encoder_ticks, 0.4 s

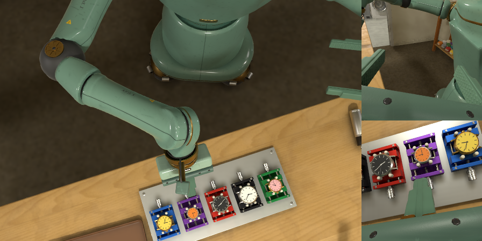R joints 121 20 -84 86 -136 90 21, 721 -32 841, 51 19 -84, 35 -94 0, 0. L joints 41 60 15 115 -65 106 -90, 438 264 947, -13 -98 -16, -98 15 -13, 110. Torso joints 67. Camera 754 -56 1640, -24 -1 -97, -7 100 0
3426,2277,1091,3028,505,3067,2291,0,2518,2727,2221,3359,1304,3251,1027,110,67

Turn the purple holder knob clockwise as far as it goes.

3415,2298,1092,3028,509,3053,2276,0,2520,2727,2217,3358,1304,3250,1028,110,67
